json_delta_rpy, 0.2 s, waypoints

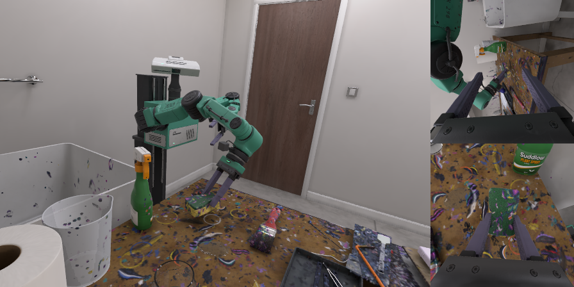R 520 -369 60, -25 -56 -79, -92 40 0, 42. L 330 -60 173, 11 -94 -31, -4 31 -95, 80. Camera 838 -914 418, -48 83 -27, 85 52 8

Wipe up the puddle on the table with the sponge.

{"right": {"position": {"x": 10.4, "y": -20.9, "z": 0.2}, "rotation": {"roll": -0.3, "pitch": -0.3, "yaw": 9.5}, "grip": 0.51}, "left": {"position": {"x": 0.2, "y": -0.2, "z": 0.0}, "rotation": {"roll": 0.9, "pitch": 0.1, "yaw": 0.1}}}
